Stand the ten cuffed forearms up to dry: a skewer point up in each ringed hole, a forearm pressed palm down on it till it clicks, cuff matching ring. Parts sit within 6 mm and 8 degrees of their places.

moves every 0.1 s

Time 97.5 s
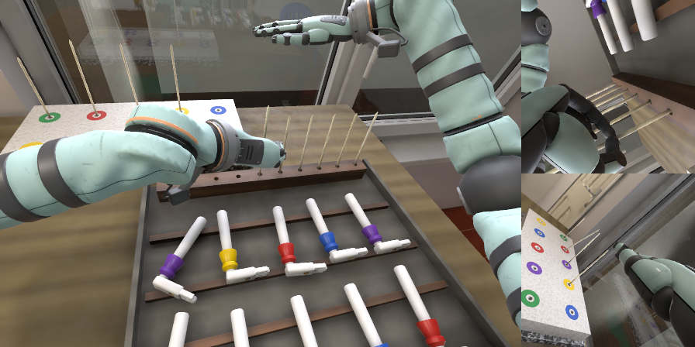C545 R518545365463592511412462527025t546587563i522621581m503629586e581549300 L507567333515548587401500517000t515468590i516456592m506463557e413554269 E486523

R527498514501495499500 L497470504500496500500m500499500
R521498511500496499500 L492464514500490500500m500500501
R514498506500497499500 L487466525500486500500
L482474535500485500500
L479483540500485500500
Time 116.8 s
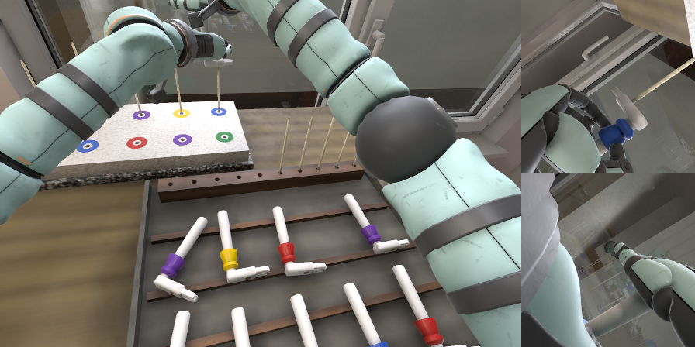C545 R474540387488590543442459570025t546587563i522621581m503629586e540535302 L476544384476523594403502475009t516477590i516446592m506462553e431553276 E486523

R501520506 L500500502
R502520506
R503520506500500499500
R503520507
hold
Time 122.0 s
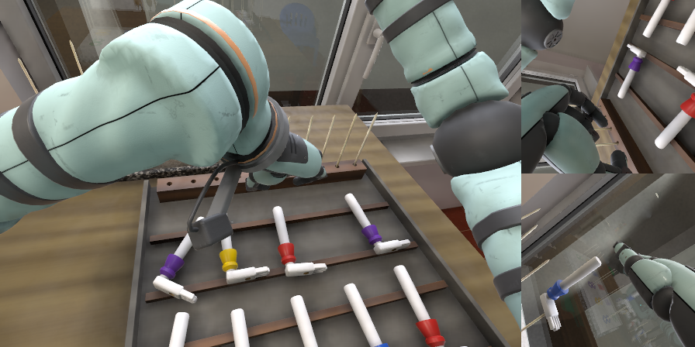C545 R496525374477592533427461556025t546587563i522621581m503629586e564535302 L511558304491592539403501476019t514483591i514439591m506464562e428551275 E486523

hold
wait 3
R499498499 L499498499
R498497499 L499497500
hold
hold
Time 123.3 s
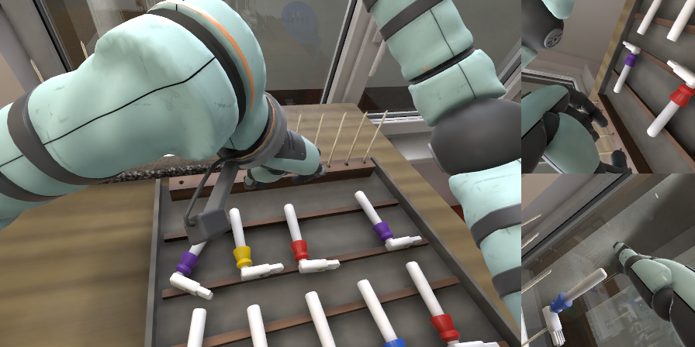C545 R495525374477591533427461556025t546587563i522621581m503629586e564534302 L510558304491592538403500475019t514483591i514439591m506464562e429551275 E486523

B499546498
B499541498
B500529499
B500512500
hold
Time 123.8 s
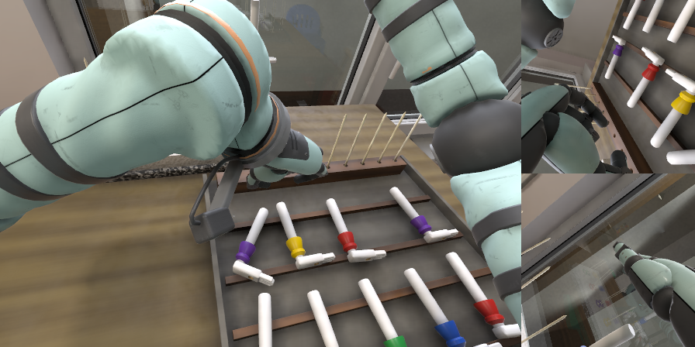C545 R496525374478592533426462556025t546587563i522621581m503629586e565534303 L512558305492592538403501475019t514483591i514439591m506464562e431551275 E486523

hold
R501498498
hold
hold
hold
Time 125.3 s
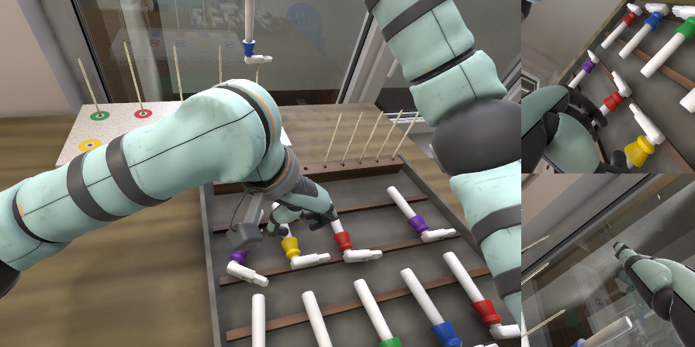C545 R496525374477592533427461556025t546587563i522621581m503629586e563534302 L520576298500600500403500476019t514483591i514439591m506464562e434561274 E486523

L500502498
L500499499500500500500
L499498499
hold
L499500499
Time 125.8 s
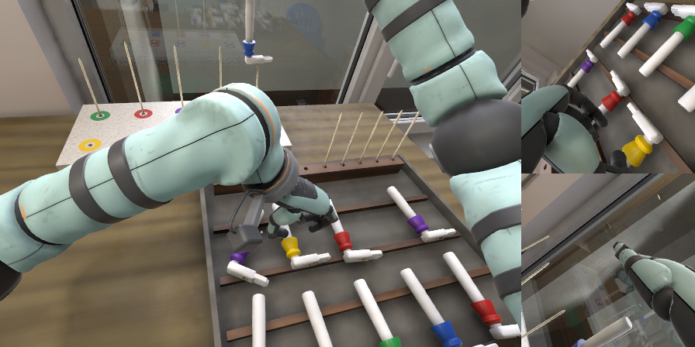C545 R496525374477592533427461556025t546587563i522621581m503629586e564534302 L520576298500600500403500476019t514483591i514439591m506464562e434562274 E486523

L499510499e501514497
L499519499
L499520499
L499516499
L499511498
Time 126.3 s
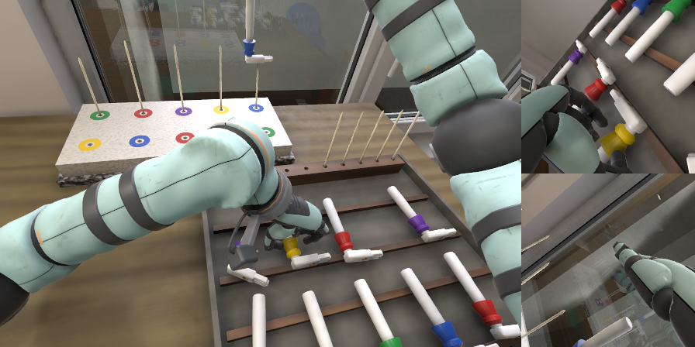C545 R496525374477592533427461556025t546587563i522621581m503629586e564534302 L520586298500600500403500476019t514483591i514439591m506464562e433569272 E486523

L499507498
hold
L500500499
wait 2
L499500499t500497500i500503500
Lt500495500i500505500
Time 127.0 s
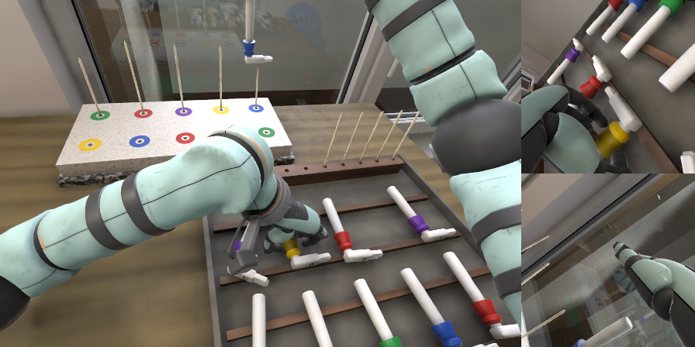C545 R496525374477592533427461556025t546587563i522621581m503629586e563534302 L520587298500600500403500476018t514482591i514440591m506464561e433571272 E486523

L499500499500499500500
Li501505500
Lt500502500i501505500
Li501505500
Lt500501500i500501500
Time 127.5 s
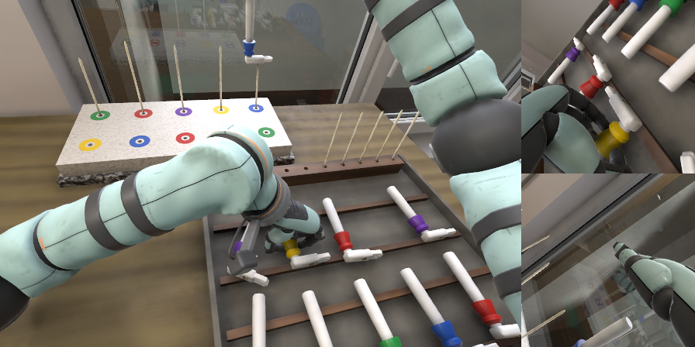C545 R496525374477592533427461556025t546587563i522621581m503629586e563534302 L519587298500600500403500475013t514481591i515447592m506464561e433571272 E486523

Lt500496499i500502499m500500501
Lt501492498i501505497m500499498
Lt501491497i501508496m500500497
hold
Lt501492497i501508497m500500497
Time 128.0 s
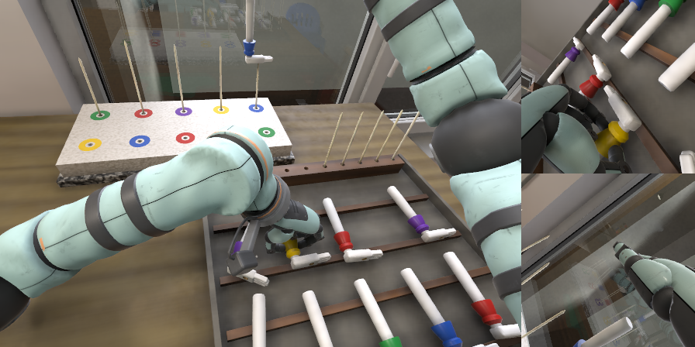C545 R496525374477592533427461556025t546587563i522621581m503629586e564534302 L519588298500600500403500475009t514478590i515447591m506464558e433571271 E486523

hold
Lm500500497
hold
hold
L500486499m500499498
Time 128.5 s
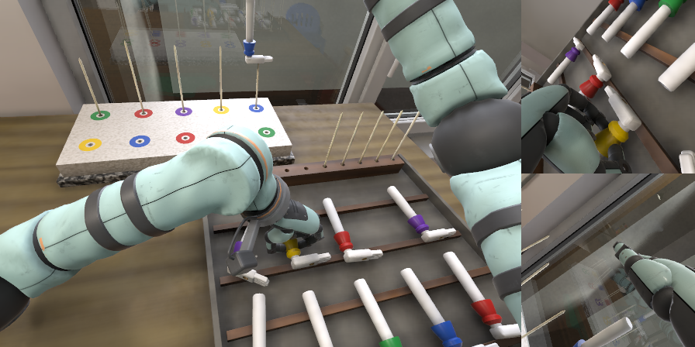C545 R496525374477592533427461556025t546587563i522621581m503629586e564534302 L519587298500600500403500475009t514477590i515447592m506464555e433571271 E486523

L498473501501500500500
L487472508507500501500
L474479517513500503500
L466484525516500504500e481497496
L464486530518500505500e481501495
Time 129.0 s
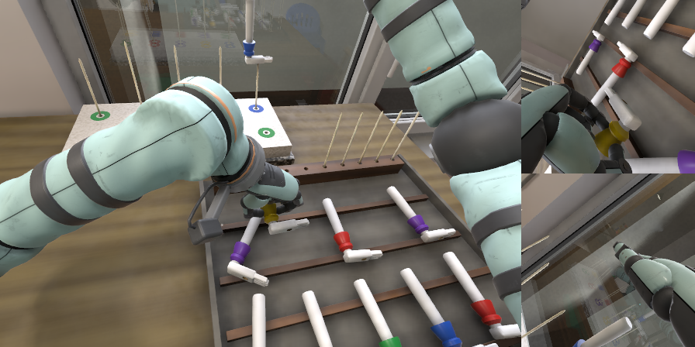C545 R496525374477592533427461556025t546587563i522621581m503629586e564535302 L508575308496598520403501476009t515477590i515447592m506463553e427564272 E486523

L466484532518500505500
L469481532518500505500t500494497i502510495
L472477532518500505500
L475475532518500504500
L479474532518500504500
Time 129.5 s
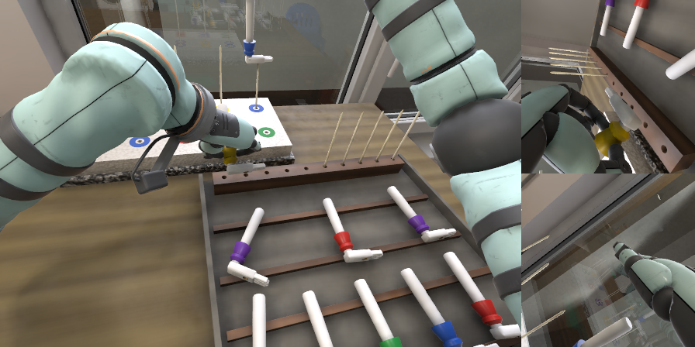C545 R496525374477592533427461556025t546587563i522621581m503629586e564534302 L492564327488585552403501476009t515477590i515447592m506463553e419561271 E486523

L481474532518500505500
L483473532519500505500
L485473532519499504500
L487473532518499504500
L489473532518500505500
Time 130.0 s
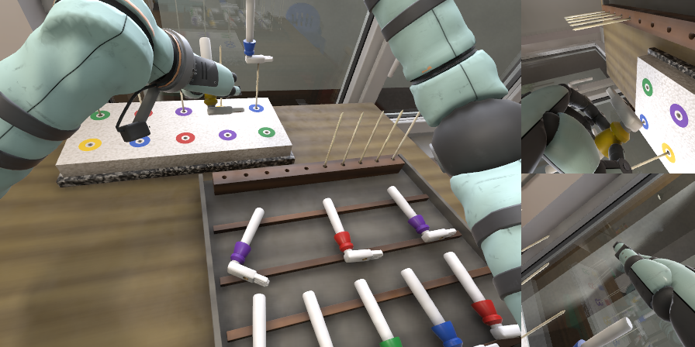C545 R496525374477592533427461556025t546587563i522621581m503629586e564534302 L483549347481562576403500476009t515477591i515447592m506463553e419558271 E486523

L491474533519500504500
R498497499500501500500 L492475533519500504500
R491490502501505500500 L493476533519500505500
R483483506502510500500 L495477534519500504500
R475480509503514499500 L496478534519500504500
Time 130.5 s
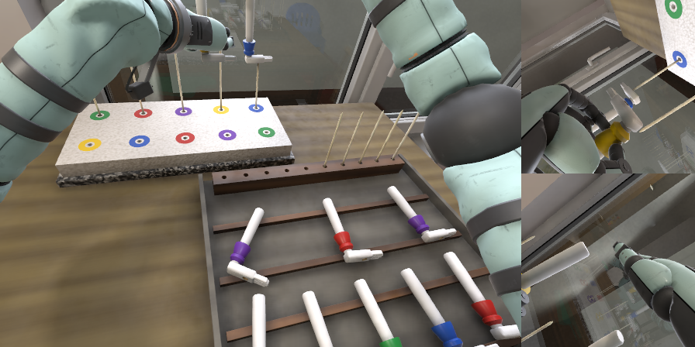C545 R491520377481591537433461563025t546587563i522621581m503629586e559531302 L478535367477530593403500476009t515477591i515447592m506463553e424555273 E486523

R471484511504516499500 L497480534518500504500
R472495514504517499500 L499484535518501504500
R475505517504517499500 L501491533517500504500
R483512514504514500500 L502504522512500503500
R490513507504510500500 L502513509508500501500
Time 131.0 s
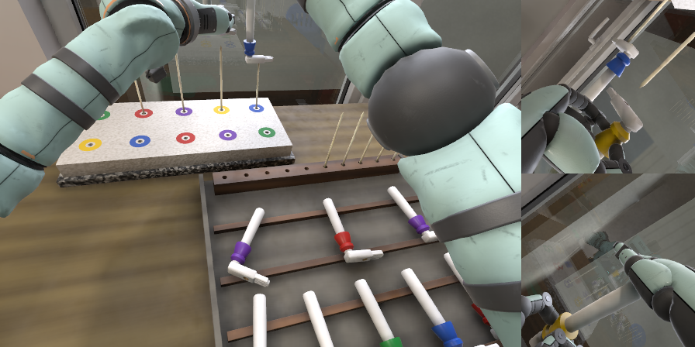C545 R479522386494589545453457577025t546587563i522621581m503629586e538523297 L478531384476502597403500476009t515477591i515447592m506463553e433551275 E486523

R496508502502506500500 L502510502504500500500
Lt499494497
hold
hold
hold
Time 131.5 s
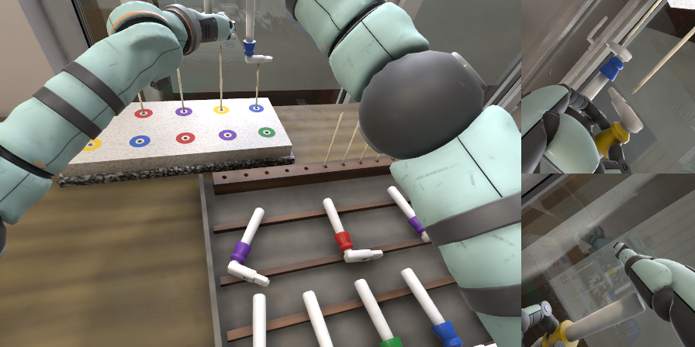C545 R478523386495588546455457578025t546587563i522621581m503629586e536524297 L478533385476500597403500476009t514477591i515447592m506463553e433553275 E486523

hold
R501500497
R502500496 L501499497
hold
hold
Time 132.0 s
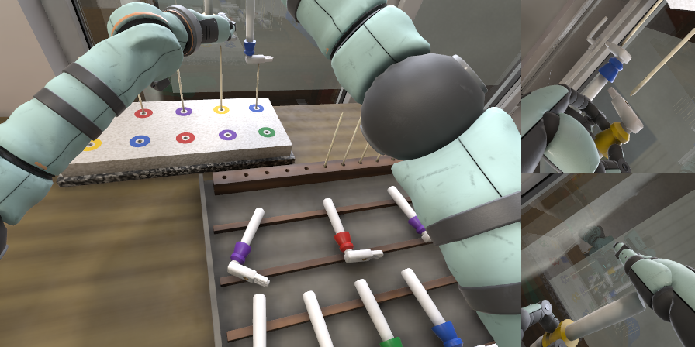C545 R478523386495588546455457578025t546587563i522621581m503629586e537524297 L478533384476500597403500476009t514477591i515447592m506463553e433554275 E486523

L500498497
hold
R499503499 L500499497498500499500
R497511503501500499500 L500502497493499497500
R497516504 L500504497492498496500
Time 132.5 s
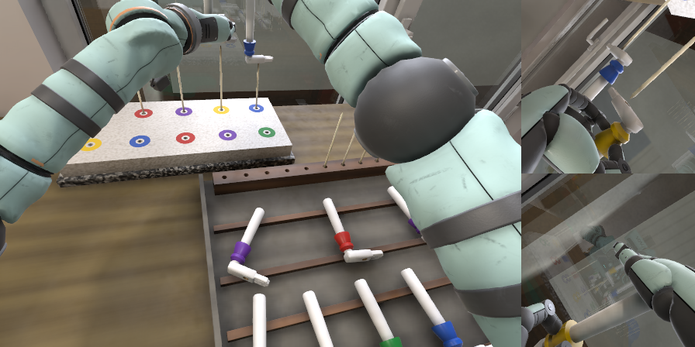C545 R477527388496588547455457578025t546587563i522621581m503629586e535525297 L478535384475507597403502475009t514477591i515447592m506463553e433553275 E486523

R498515501 L500505497495499498500
R500512499 L500505498
R501510498 L501504498
R501511498 L501504497
R502512498 L500505497
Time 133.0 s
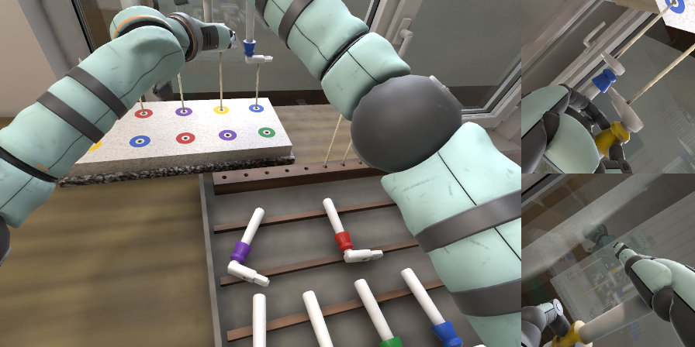C545 R476533389496588547455456578025t546587563i522621581m503629586e536529299 L478539384475510596403502474009t514477591i515447592m506463553e433555275 E486523

R502513499 L500506498
R502514500 L500507499
R502514500 L500506499
R502514500 L500505498
R501513500 L500503498
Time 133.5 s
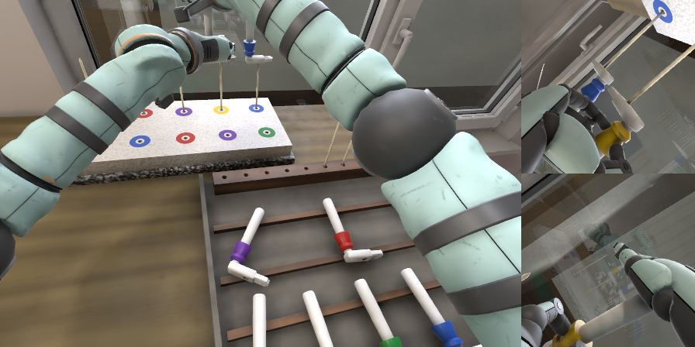C545 R477538389496588547455457578025t546587563i522621581m503629586e538533300 L478544384475510596403502474009t515477591i515447592m506463553e433558275 E486523

R501513501 L500500499
R502514502 L499499500
R502518504500500500500 L499499501
R502520505
L499499502
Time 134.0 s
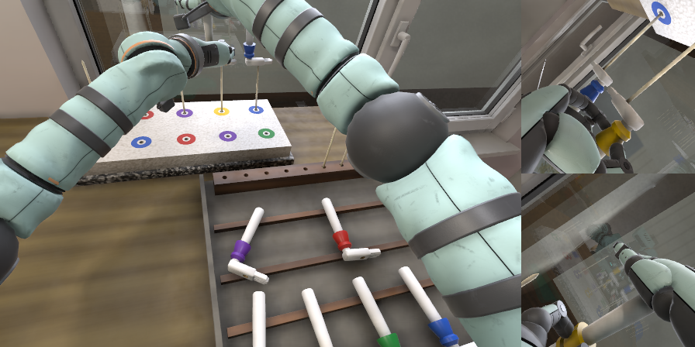C544 R476540390496589546454457578025t546587563i522621581m503629586e537534301 L478545386475510596403502474009t516477591i515447592m506463553e434559276 E486523

hold
hold
Lt497494497
R505513506
R505502503
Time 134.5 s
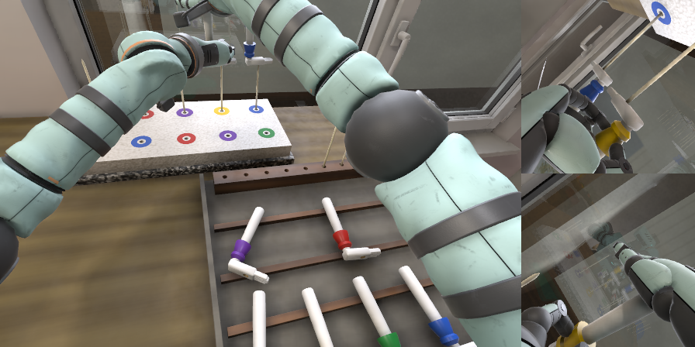C545 R476539389497589545454458579025t546587563i522621581m503629586e536533301 L478544386475510596403502475009t515476590i515447592m506463553e434558276 E486523

R506490499 L499499501500500500500
R507479492 L498499499500500499500
R506470489e510488499 L498498496
R504469491 L498498493501500498500
R501477494 L498499494
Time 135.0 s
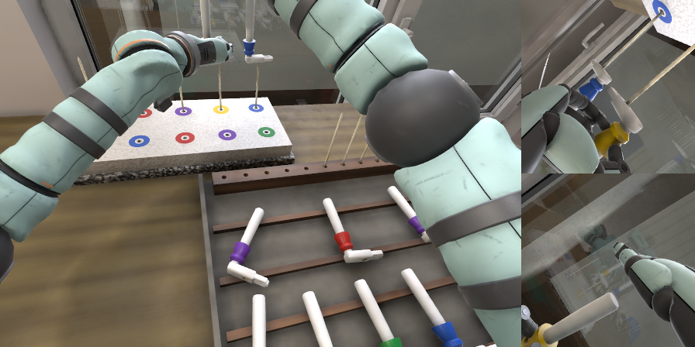C545 R478527386496588547455457578025t546587563i522621581m503629586e540528299 L477544384475510596403505475009t513476591i515447592m506463553e432560274 E486523

R499490497
hold
hold
hold
hold
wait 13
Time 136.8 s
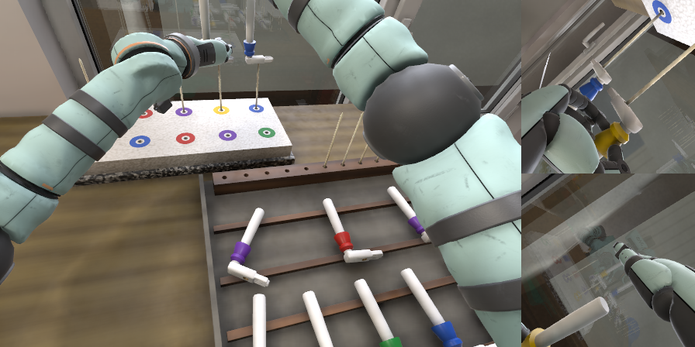C545 R478526386496588547455457578025t546587563i522621581m503629586e539526298 L477545384475510596403505475009t513476591i515447592m506463553e432560274 E486523

hold
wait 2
R507496486498496500500 L500498497t500495498i502508496
R514494473495492500500 Lt500498499i501503499
R520492463492489501500 L500498497t500501500i499500500
R523490457491487501500 Li499499500
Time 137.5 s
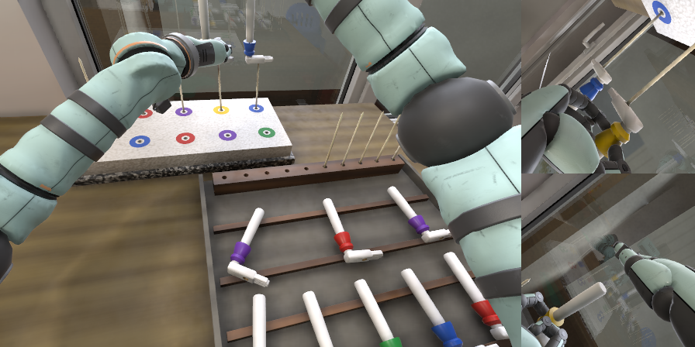C545 R483525376491591541447461575025t546587563i522621581m503629586e550530301 L476544383475510596403505475010t514477591i515446592m506463553e431560274 E486523

R524489454490486500500 L498498497t499502500i499498500
R523490454489486500500 L498498496t499503500i500498499
R521490457490487500500e528498498 L501499492t499505500i500494499m500500501
R519491462491488500500 L504499487t500504500i499493499m500501504
R515493470492491500500 L505498480m500500505
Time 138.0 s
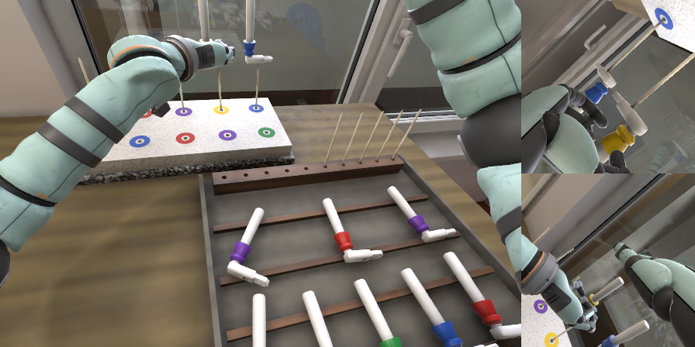C545 R495520351483596521429473565025t546587563i522621581m503629586e569530301 L477544379475510596403505475019t513482591i514439591m506463556e430563273 E486523

R511494477494493500500 L504499475499501500500t501501500i500499500m500500505
R505496487 L504499469493503500500t501500500m500500505e490510495
R501498495498499500500 L505499465486505501500
R500498498 L506500463483506502500m500500503
L508502463483506501500
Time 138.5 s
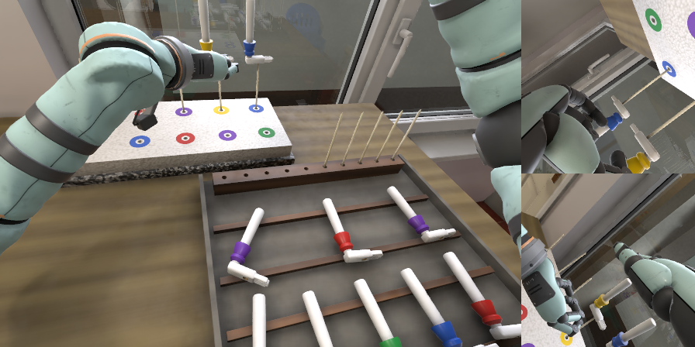C545 R498519347482597515426476563025t546587563i522621581m503629586e573530300 L480546362482529594402499481019t514483591i514439591m506463562e423566271 E486523

L509503464483506501500
L509503465482506501500
L509503465482506502500
L509504465482507502500
L509505465481507501500
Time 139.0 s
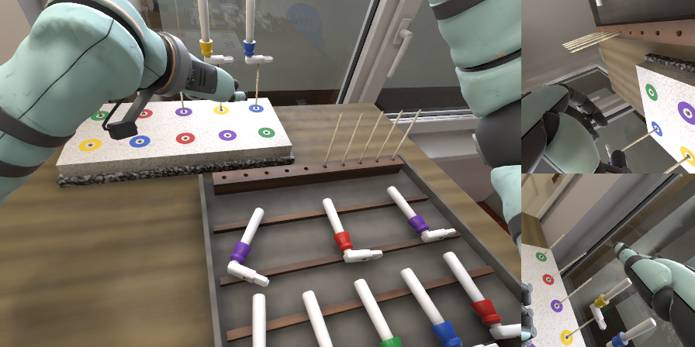C545 R498519347482597515426476563025t546587563i522621581m503629586e573530300 L486550342491557582400492494019t514483591i514439591m506463562e419561270 E486523

L509505466481506501500
L510505466482506501500
L510506466482506501500
L509506466482506501500
L510507466482507501500
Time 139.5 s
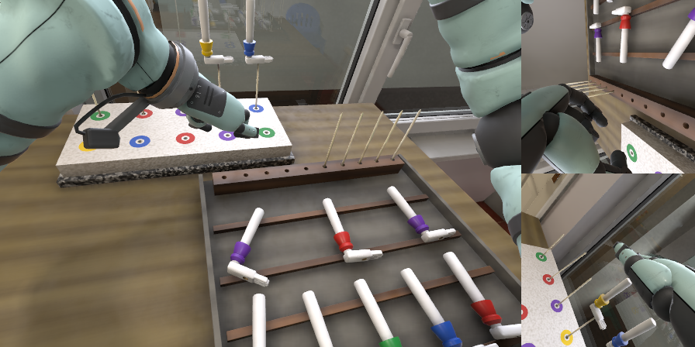C545 R498519347482597515426476563025t546587563i522621581m503629586e573530300 L491555323497580559401490508019t514483591i514439591m506463562e417554271 E486523

L510508467481507501500
L510508467481506501500
L510510468482506501500
L510511468482506501500e506502502
L510513469482506501500
